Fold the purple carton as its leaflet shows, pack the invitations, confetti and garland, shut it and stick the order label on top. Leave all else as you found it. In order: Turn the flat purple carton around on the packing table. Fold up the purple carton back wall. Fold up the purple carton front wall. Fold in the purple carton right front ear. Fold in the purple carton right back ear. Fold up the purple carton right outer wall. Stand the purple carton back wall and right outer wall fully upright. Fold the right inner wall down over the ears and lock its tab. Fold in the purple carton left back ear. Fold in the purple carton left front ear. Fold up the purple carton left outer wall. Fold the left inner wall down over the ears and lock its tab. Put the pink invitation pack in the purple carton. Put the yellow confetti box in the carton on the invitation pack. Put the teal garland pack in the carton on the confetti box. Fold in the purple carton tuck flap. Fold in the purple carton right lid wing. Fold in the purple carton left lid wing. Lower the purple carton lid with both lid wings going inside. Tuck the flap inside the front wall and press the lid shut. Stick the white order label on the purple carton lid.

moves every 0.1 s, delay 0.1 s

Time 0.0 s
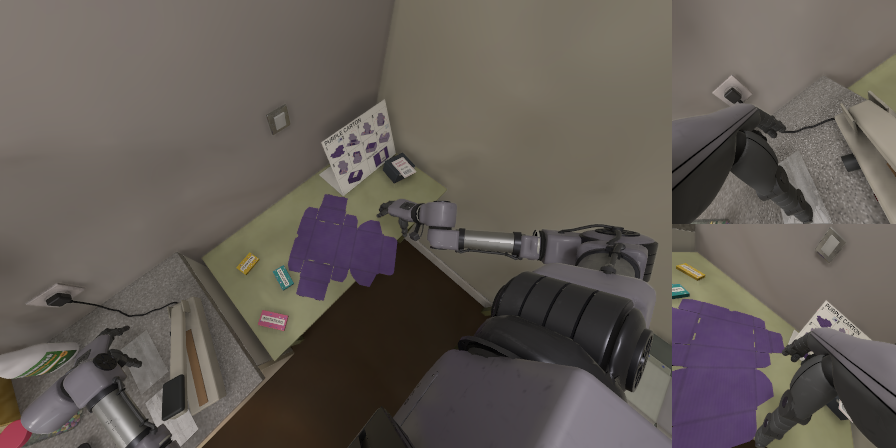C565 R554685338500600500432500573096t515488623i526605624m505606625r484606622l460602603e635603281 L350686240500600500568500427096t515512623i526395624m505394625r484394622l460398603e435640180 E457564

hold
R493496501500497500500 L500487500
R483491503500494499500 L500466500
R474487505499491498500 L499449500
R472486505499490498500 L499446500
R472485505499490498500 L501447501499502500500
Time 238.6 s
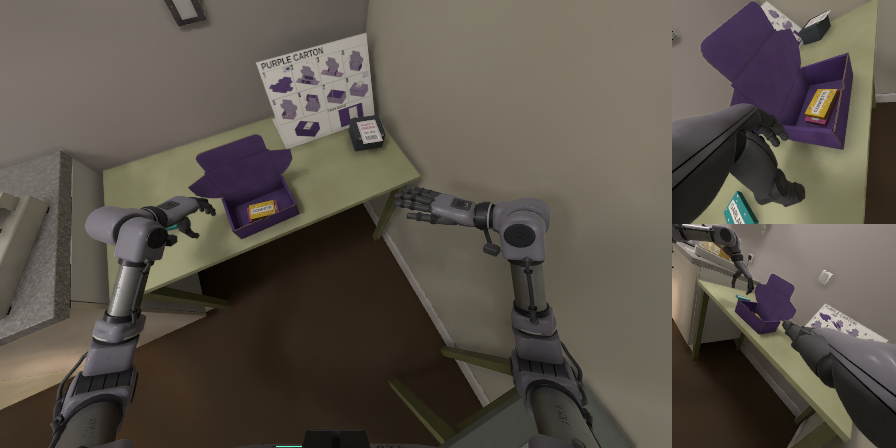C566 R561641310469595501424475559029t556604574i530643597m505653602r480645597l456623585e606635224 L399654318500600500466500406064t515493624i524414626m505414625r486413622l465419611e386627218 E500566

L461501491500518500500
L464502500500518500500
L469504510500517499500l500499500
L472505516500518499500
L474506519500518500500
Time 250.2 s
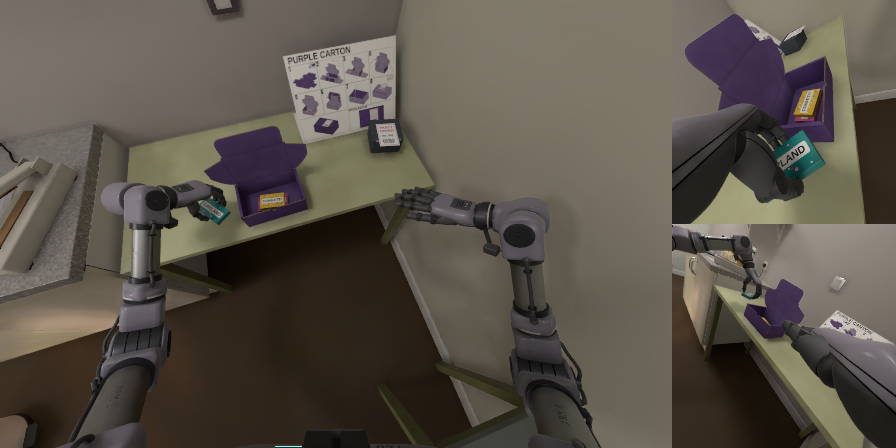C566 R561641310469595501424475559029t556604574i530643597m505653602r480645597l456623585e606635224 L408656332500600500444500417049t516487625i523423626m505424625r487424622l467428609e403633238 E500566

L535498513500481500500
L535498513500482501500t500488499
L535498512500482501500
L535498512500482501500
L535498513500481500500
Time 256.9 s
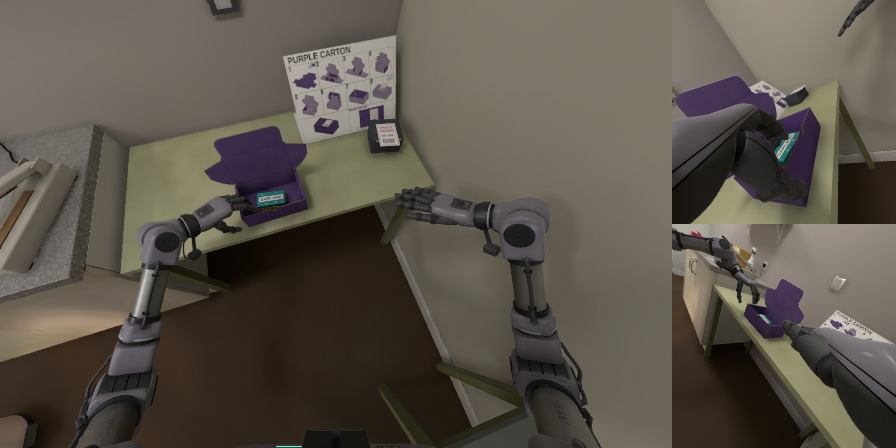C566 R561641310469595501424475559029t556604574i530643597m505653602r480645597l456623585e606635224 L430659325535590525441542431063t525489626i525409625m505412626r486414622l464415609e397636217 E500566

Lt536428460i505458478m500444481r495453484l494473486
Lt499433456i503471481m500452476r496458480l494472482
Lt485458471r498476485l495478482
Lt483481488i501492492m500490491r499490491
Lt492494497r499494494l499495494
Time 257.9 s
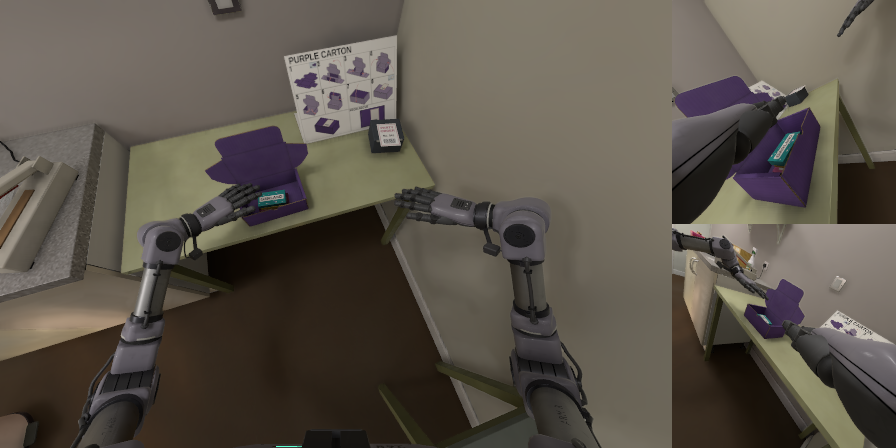C566 R561641310469595501424475559029t556604574i530643597m505653602r480645597l456623585e606635224 L431659325535590525440542432030t556396574i530356597m505346602r480356598l456378585e397636218 E500566

L511500505500502500500m500500499 B502501512
L513500505500503500500 B502501514
L516500505500503500500 B503501516
L517499506500504500500m500500501 B503501517
L519500506500504500500 B503501520
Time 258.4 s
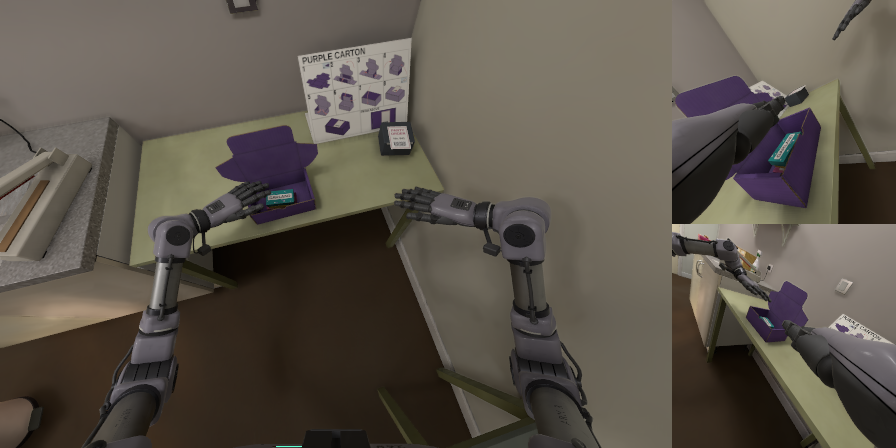C566 R561641310469595501424475559029t556604574i530643597m505653602r480645597l456623585e606635223 L437659328536590523437542434030t556396574i530356597m505347601r480356597l456378586e404640222 E500566

L521500507500504500500 B503501521
L522500505500504500500 B503501522
L524500505500505500500 B504501523
L525500506500505500500 B504502525
L525500506500505500500 B504502525
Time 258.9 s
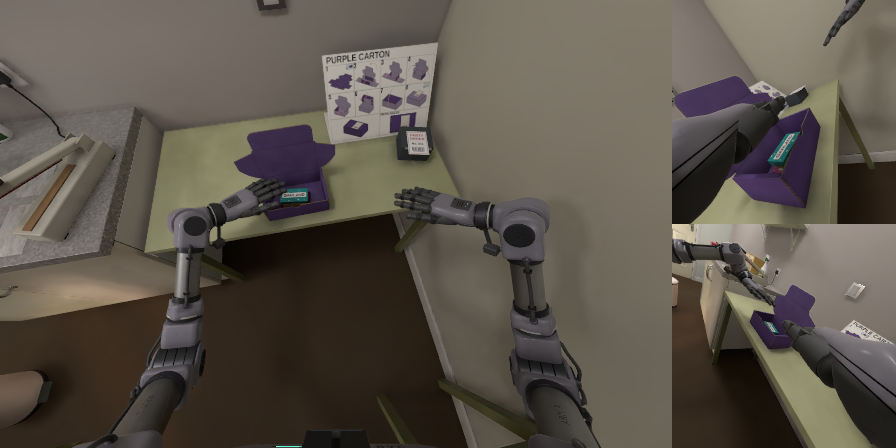C566 R561641310469595501424475559029t556604574i530643597m505653602r480645597l456623585e606635223 L449659330538590520432542440030t556396574i530356597m505347602r480356597l456378586e416643229 E500566

L524499505500505500500 B503502525
L525500504500505500500 B503501525
L526500504500505500500 B504501524
L524500504500505500500 B504501523
L523499504500505500500 B504502522
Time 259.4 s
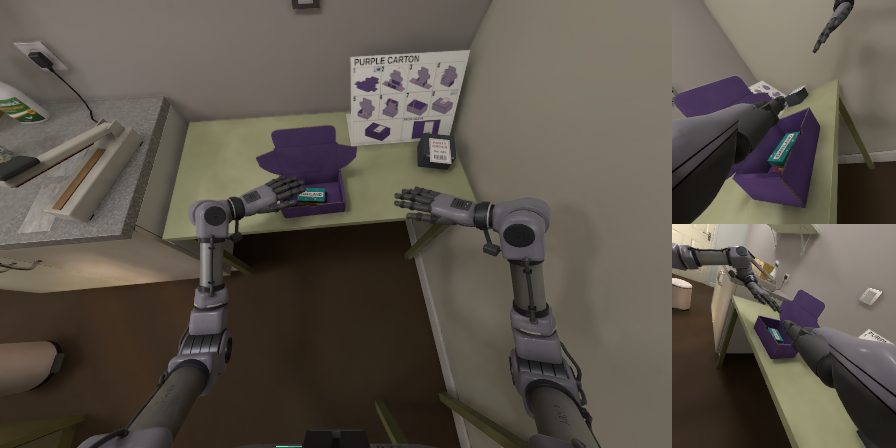C566 R561641310469595501424475559029t556604574i530643597m505653602r480645597l456623585e606635223 L462659333540590517427542446030t556396574i530356597m505347602r480356597l456378586e429645235 E500566

L521500502500504500500 B503502521
L520500501500504500500 B503501520
L518500502500503500500 B503501519
L517500502500503500500 B502501517
L514500501500503500500 B502501514
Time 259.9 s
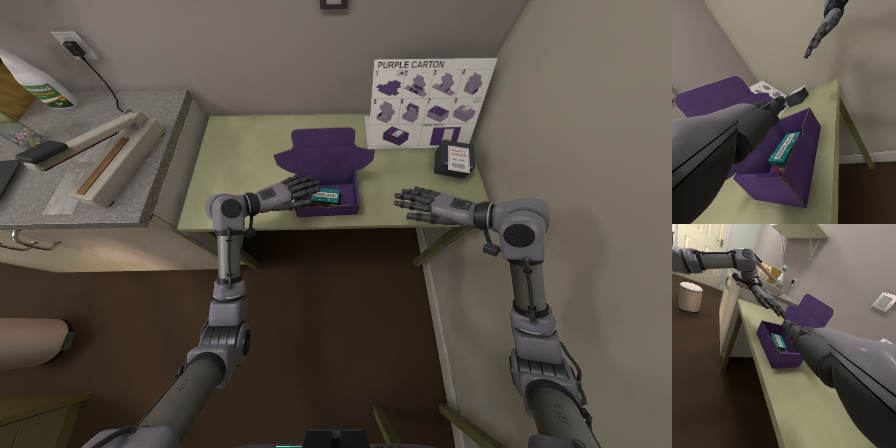C566 R562641310469595501424475559029t556604574i530643597m505653602r480645597l456623585e606635223 L472659334541590514424542451030t556396574i530356597m505347602r480356597l456378586e439645240 E500566

L512500500 B502501512
L510500500500502500500 B502500509
L507500501 B501500506
L504500500 B500500504
hold
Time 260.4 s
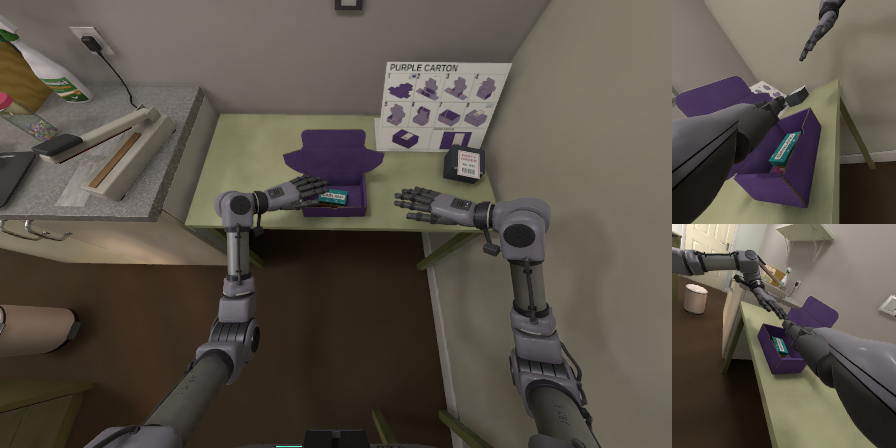C566 R561641310469595501424475559029t556604574i530643597m505653602r480645597l456623585e606635224 L477659334541590513422542454030t556396574i530356597m505347602r480356597l456378586e444645241 E500566

hold
hold
R498499502 L500501501
R485493508503501500500 L500504502
R470486516506501501500 L500508503
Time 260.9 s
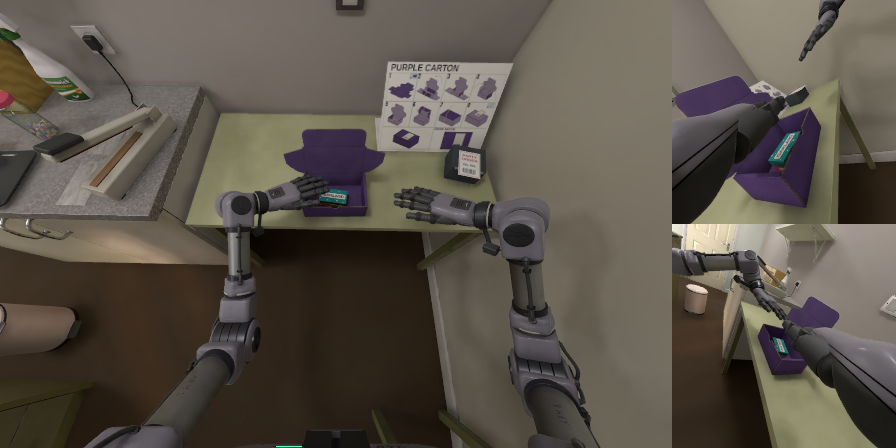C566 R561641311469595501424475559029t556604574i530643597m505653602r480645597l456623585e605635225 L478659334541590513422542454030t556396574i530356597m505347602r480356597l456378586e444645241 E500566

R461482521508502502500 L499511505
R459481522508502501500 L499512505
R462482521508502501500 L500511505
R462481521508502501500 L501511505
R462483522508502501500 L500510505
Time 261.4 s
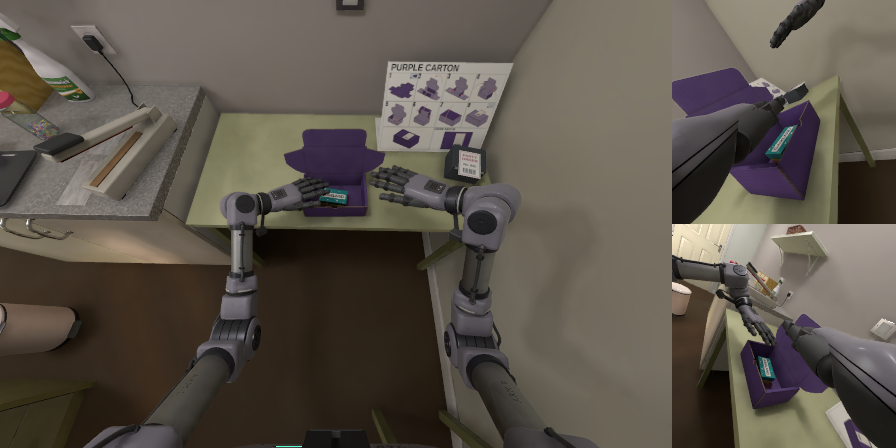C566 R542632322467593515426465558029t556604574i530643597m505653602r480645597l456623585e578643237 L478665336541590513422542454030t556396574i530356597m505347602r480356597l456378586e444644242 E500566

R463483524508501501500 L500511505
R468486529506501501500 L500511505
R475488537504501500500 L501511505
R483492543 L501511505
R489495546 L500511505
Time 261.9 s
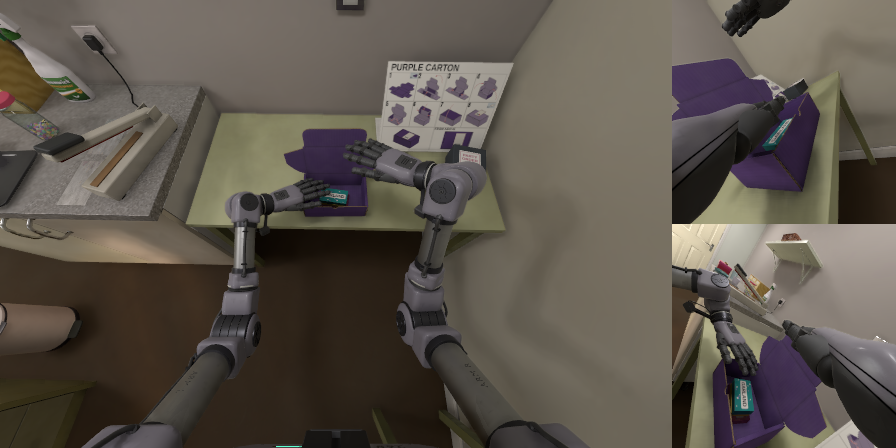C566 R525624338467591525428458556029t556604574i530643597m505653602r480645597l456623585e550639250 L478670339541590513422542454030t556396574i530356597m505347602r480356597l456378586e445643244 E500566

R491497546501500500500 L500511505
R492497544 L500511505
R495498529 L500512504
R499499511 L500512504
L500514502
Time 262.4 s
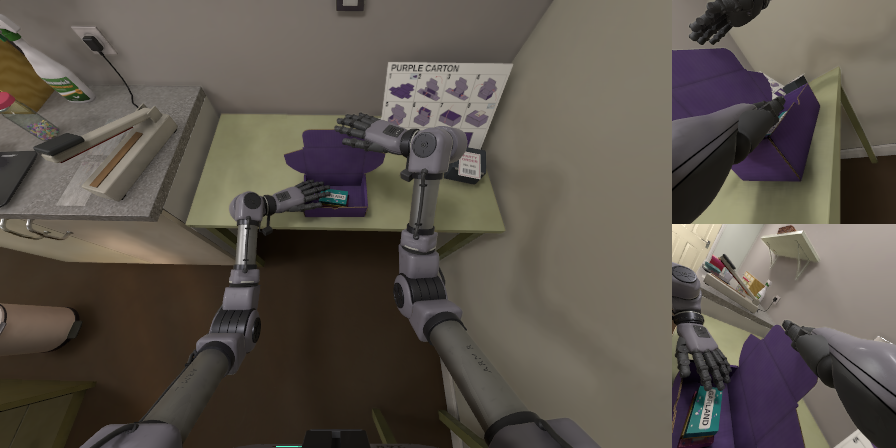C566 R521622357467591525428458555029t556604574i530643597m505653602r480645597l456623585e548628264 L478676341541590513422542454030t556396574i530356597m505347602r480356597l456378586e445642246 E500566

L500513502
L500508502
Lt501500500
L500505499499499501500t501500501
Lt499500501
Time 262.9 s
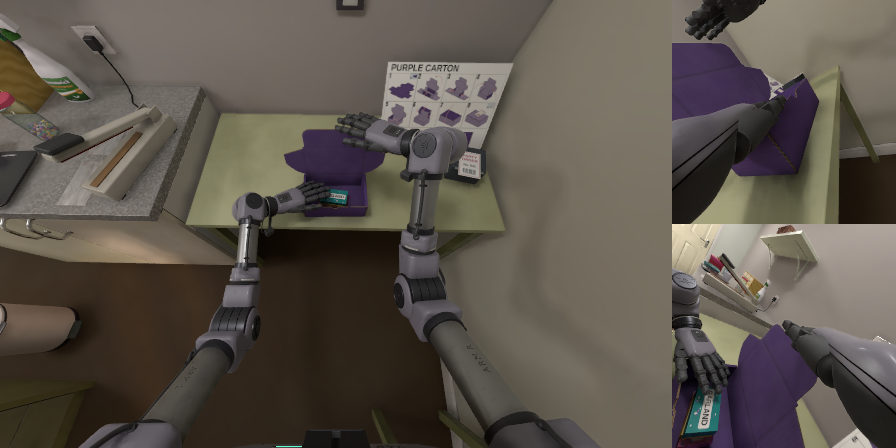C566 R521623357467591526428458555029t556604574i530643597m505653602r480645597l456623585e548628264 L478679342542590514422543454030t557396574i530356597m505347602r480356597l456377585e444641247 E500566

Lt497499501
hold
Lt499500501
R500499501 Lt499500501
Ll500501502
Lt497499501
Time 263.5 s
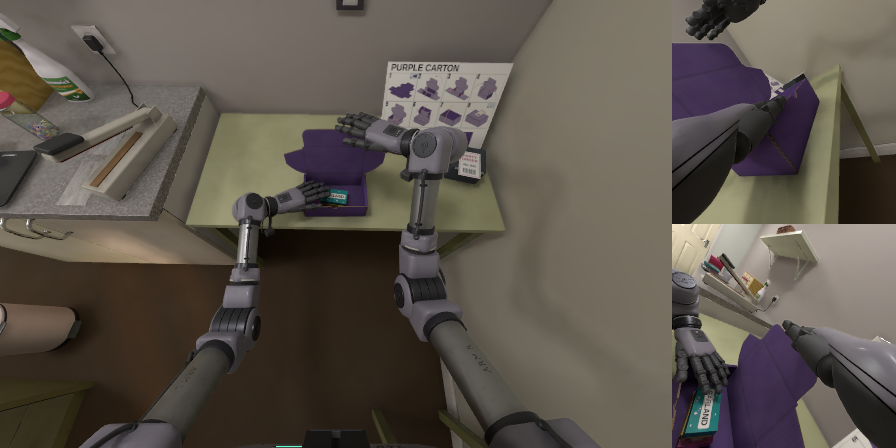C566 R521622357467591526428458555029t556604574i530643597m505653602r480645597l456623585e548628264 L478679342542590514423544454030t557397574i530356597m505347602r480356597l456377585e444641247 E500566

hold
Ll501503503
Lt495498500l501504504
R500503500
R500508500 Lt497499500l500501500
R500512501
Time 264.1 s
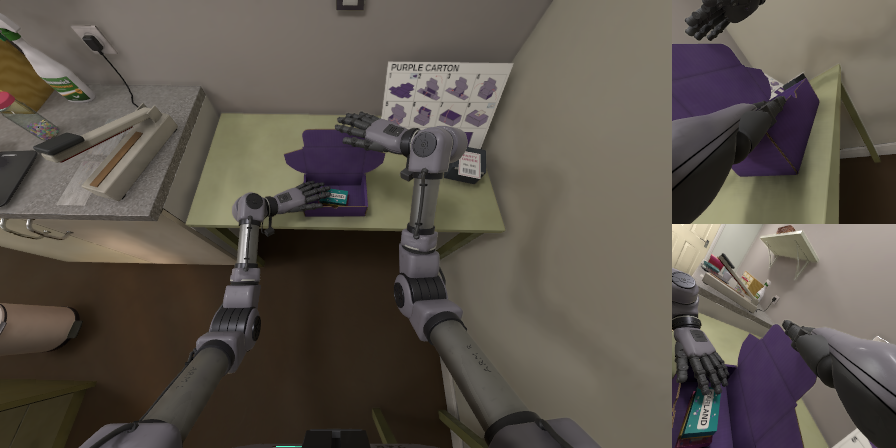C566 R521623357467591526428458555029t556604574i530643597m505653602r480645597l456623585e548628264 L478679342542590514422543454030t556396574i530356597m505347602r480356597l456379587e444642247 E500566

R501513501 Lt499500500l500501501
R501510498 Lt498500500
R501506492
R500503487 Lt497500501
R500502485
